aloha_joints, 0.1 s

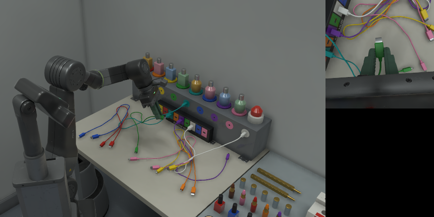R joints 41 23 82 -24 70 84, 330 -431 154, -18 -36 -92, -89 46 0, 15. Torso joints 333. Base. Camera -969 -167 1068, 81 -18 -55, -20 -98 2
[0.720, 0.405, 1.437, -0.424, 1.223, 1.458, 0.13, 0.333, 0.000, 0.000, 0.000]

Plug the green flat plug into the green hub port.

[0.760, 0.391, 1.458, -0.389, 1.098, 1.161, 0.00, 0.333, 0.000, 0.000, 0.000]
